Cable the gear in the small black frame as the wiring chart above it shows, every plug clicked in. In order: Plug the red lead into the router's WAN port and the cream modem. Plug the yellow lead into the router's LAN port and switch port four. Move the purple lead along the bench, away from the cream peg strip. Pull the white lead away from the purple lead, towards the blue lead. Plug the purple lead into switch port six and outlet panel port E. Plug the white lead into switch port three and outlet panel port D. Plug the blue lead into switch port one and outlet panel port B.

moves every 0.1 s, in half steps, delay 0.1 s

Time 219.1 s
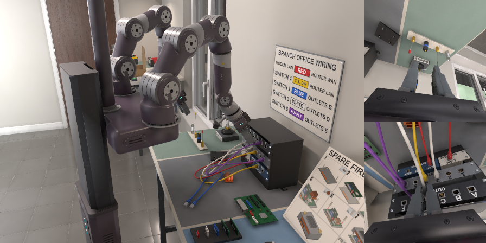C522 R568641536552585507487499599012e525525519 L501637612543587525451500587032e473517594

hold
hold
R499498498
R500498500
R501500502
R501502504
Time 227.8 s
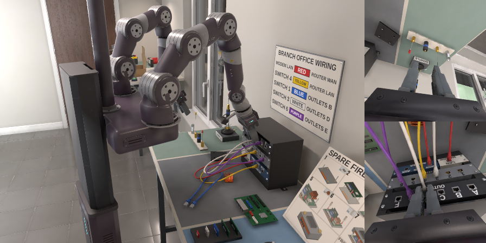C522 R573640536539592510476500597012e531523515 L501637612543587524451500587032e474518594

R499498498
R495498497
R491498496
hold
hold
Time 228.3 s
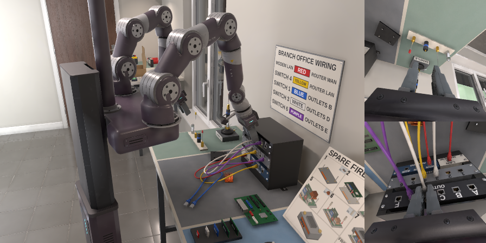C522 R573640536539591510476500597012e530523515 L502637612543587524451500587032e474517594

hold
R495498497
hold
hold
hold
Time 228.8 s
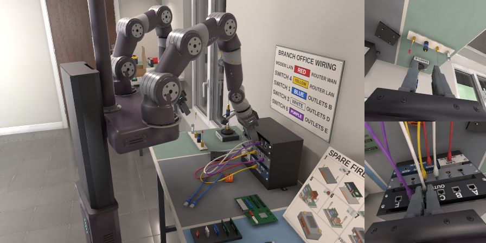C522 R573640536540591510476500597012e530523515 L501637611543587525451500587032e473517594

R495498497500500500510
hold
hold
hold
R495492497
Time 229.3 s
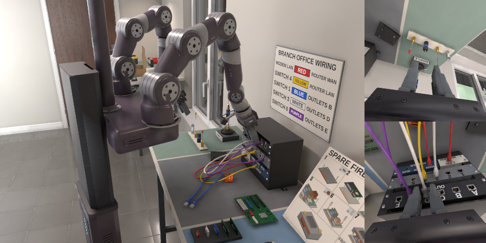C522 R573640536540591510476500597022e530523515 L501637611543587525451500587032e473517594

R486474496
R475452493
R473438491
R473436487
R470442469501494498500
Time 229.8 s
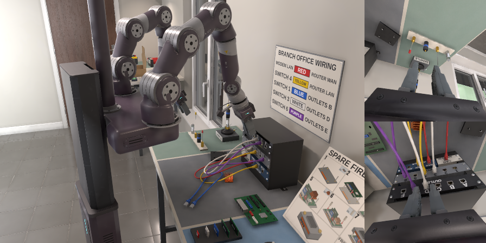C522 R568629535540591510476500597022e525515512 L501637611543587524451500587032e473517594

R471460448501486496510
R476502430502482493500
R484540421502480493500
R483554419502478493500
R483554424502478493500
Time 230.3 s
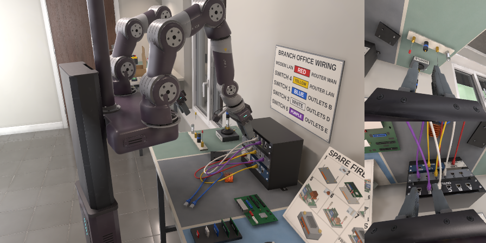C522 R563628519543589518462500593032e519511499 L501637611543587524451500587032e474517594

R485542440503482495500
R489528460501488496500
R492514477499492498500
hold
hold
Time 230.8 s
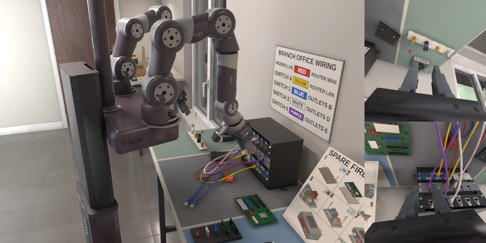C522 R561637507543587525451500587032e525519489 L502637611543587525451500587032e474517594

hold
hold
R500490500e505490503 L499490498e502492499
R498474499e505474503 L498472499e502474499
R498458499e502460501 L498456501e502460499
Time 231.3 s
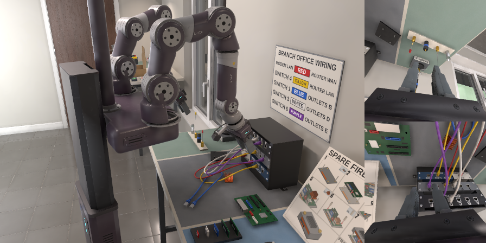C522 R561635507543587524451500587032e525518489 L502635611543587525451500587032e474517594

R498448499e498450501 L498448501e499450498
R498444499e496446499 L498444499e496448495
R498444499e496448499 L498446499e499448496
R499456498e502458501 L498456499e504458501
R500470500e507472502 L500470500e507472504
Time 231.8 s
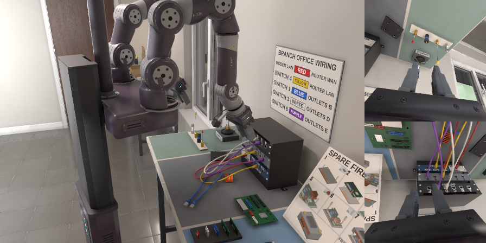C522 R560622507543587525451500587032e525505489 L501621611543587525451500587032e473503594

Re507488504 L500486500
hold
hold
hold
hold
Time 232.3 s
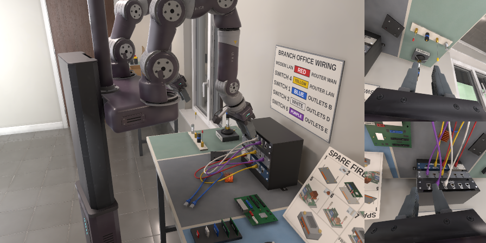C522 R561619507543587524451500587032e526501490 L502619612543587525451500587032e474500595

B500500499
B499502490
B498505476
B496508461
B495511447
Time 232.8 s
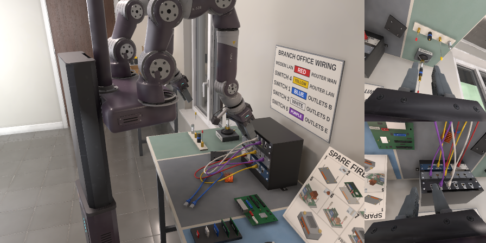C522 R559619503544587522455500589032e524501487 L505619609544587523455500589032e476500594

B494513437
B493514431
B493514429
B493514432
B494513438
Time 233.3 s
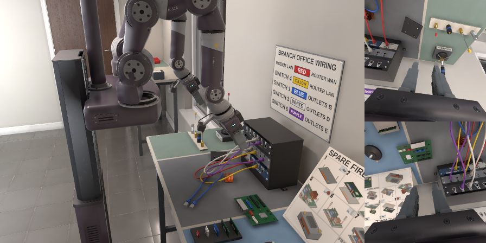C522 R548619480548587511478500598032e511501474 L521619596548587511478500598032e488500589

B495510449
B496507462
B498504478
hold
hold
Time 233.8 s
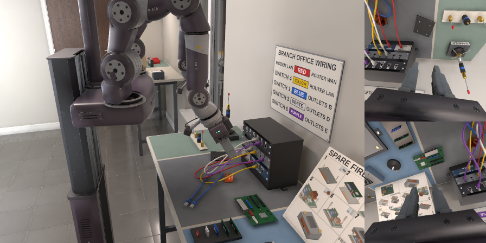C522 R538619468549587504492500600032e500501466 L529619587549587504492500600032e497500583

hold
hold
hold
R493502498500510500500 L494504487500510500500
R491506496502520499500 L492512471502520499500
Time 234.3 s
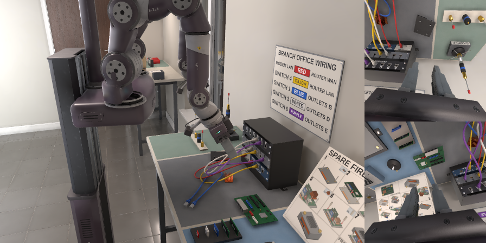C522 R539619468549587504493500600032e500501466 L529619587549587504493500600032e497500583

R490508494502530501500 L488518458502528501500
R488512493502536501500 L487522448502534501500
R486512494502538501500 L484524444502536501500
R485512492502538501500 L484524444502536501500
R483512492502538501500 L484524444501538502500
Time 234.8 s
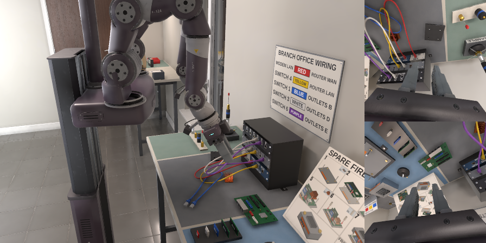C522 R536623466548587491523497597032e501503470 L527625574548588492521497598032e501505580

R484512494501538502500 L482524445501538502500
R484512494501540502500 L485524446502538501500
R486512494502538501500 L485522446502536501500
R486512494502538501500 L482524445501536502500
R483512492502538501500 L482524445500538500500
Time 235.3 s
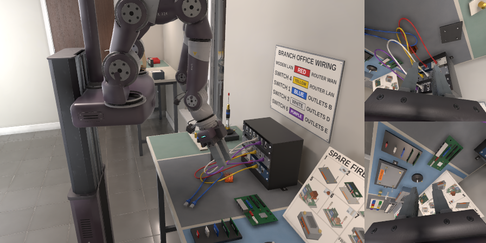C522 R532627464539589475559496580032e504507477 L523633558540589477556496583032e506512571

R482512495502538501500 L483524447502538501500
R484510494502538501500 L483522447502536501500
R484512494502538501500 L483522447502536501500
R482512495502538501500 L483524449501536502500
R482512495502538501500 L483524447501538502500
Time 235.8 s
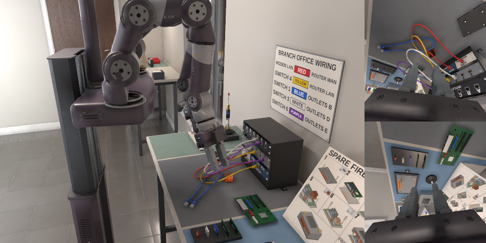C522 R528630462529590467582495557032e507509481 L519639545530590468579495561032e508517563

R482512497501538502500 L481524447502538501500
R482512497501538502500 L481522449502536501500
R482512497502538501500 L483522449501536502500
R482512497502538501500 L481524449501536502500
R482512497502538501500 L481524449502536501500
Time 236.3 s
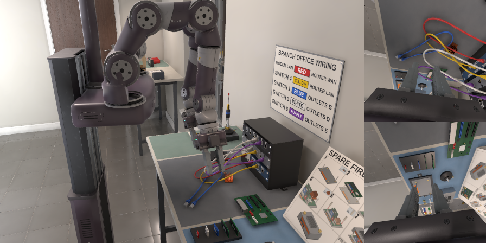C522 R524634461514591461597496524032e512512483 L515646530516591462595496530032e510524552

R482512497502538501500 L481524449502536501500
R482512497502538501500 L483522449502536501500
R482512497502538501500 L481522449502536501500
R481512499502538499500 L481522449501538502500
R481512499502538499500 L482522451500538500500
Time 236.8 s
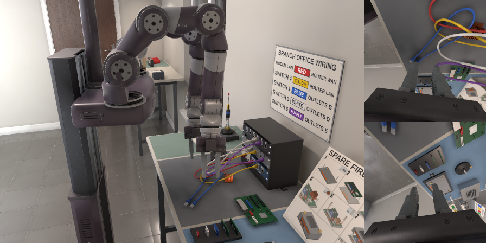C522 R520638460498592461599497488032e517515482 L511653516501592461600497497032e510530540

R483512499502538501500 L483524453502536499500
R483512499502536501500 L483524453502536501500
R482512501502536501500 L482522451501536502500
R482512501502538501500 L483522453502534501500
R484510501502536501500 L484520457502532501500
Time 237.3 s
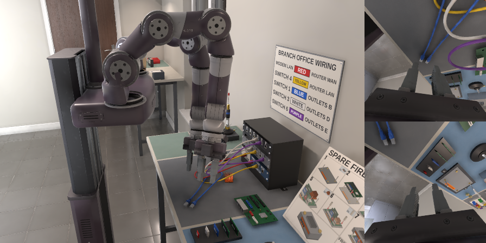C522 R516641460484593466589498454032e521519480 L507660503487593465593499463032e508536528

R488508501502528501500 L488516466500526500500
R490504501502520499500 L491512476500520500500
R492502502500510500500 L493504490
hold
L499498502498500501500
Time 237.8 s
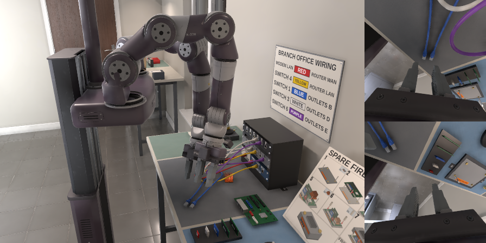C522 R514643460477593471578500438032e523521476 L504663496481593470585500447032e506541520

hold
hold
L496518499
L493540498
L493554498500498500500
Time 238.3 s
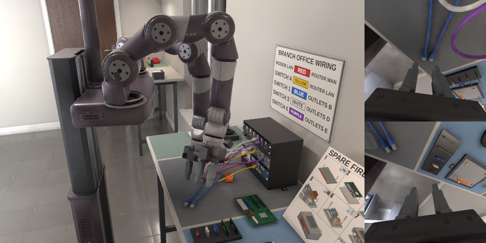C522 R514643460477593471578500438032e523521476 L504666495480593469585500447032e507543520

L493554498
L493548498499498498500
L496538499
L496520501
hold
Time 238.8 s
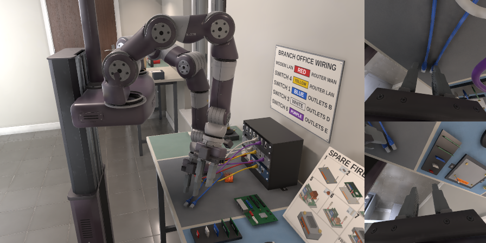C522 R514643460477593471578500438032e523521476 L503679495481593469585500448032e505556519

hold
hold
hold
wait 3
L497500503500498500488
L495504504
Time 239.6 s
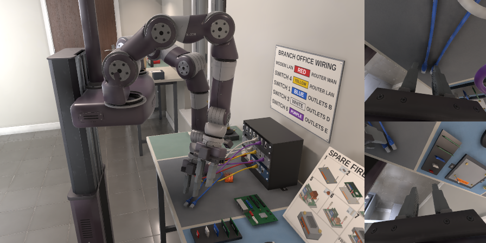C522 R514643460477593471578500438032e523521476 L503679495481593469585500448031e505557519

L494508502
L494510502
L494510502
L496508501
L496508499
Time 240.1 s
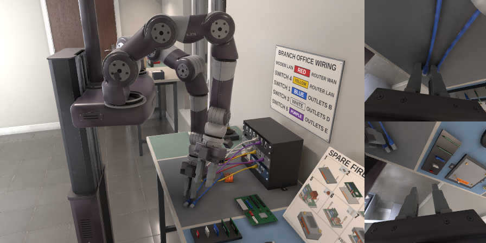C522 R514643460477593471578500438032e523521476 L502682495481593469586500448020e505559519

L495506497
L495504497
L495502497
L495502495
L495504495
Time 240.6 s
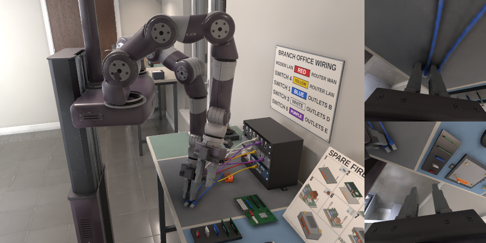C522 R514643460477593471578500438032e523521476 L501684494481593469586500448020e504561518

L496504495
L497504497
L495502497
L495502497
L495504495
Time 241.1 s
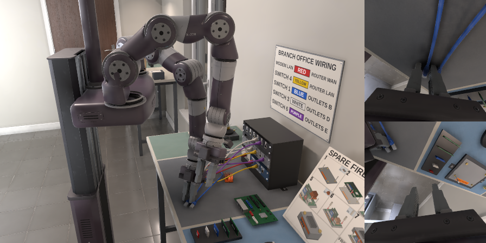C522 R514643460477593471578500438032e523521476 L501685492481593469586500448020e503563517

L499498502
hold
hold
hold
hold
